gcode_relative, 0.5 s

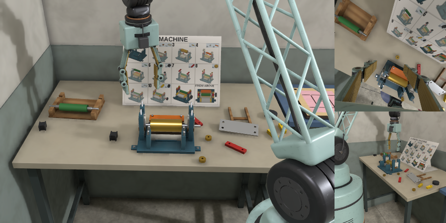R 432 -627 999, -1 0 -100, -93 -36 1, 104. Base. Camera 319 509 1627, 1 -84 -55, -100 -2 1

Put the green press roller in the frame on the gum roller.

G91 G1 X144.0 Y-32.1 Z-0.1 A0.0 B-0.1 C32.2 S70.3
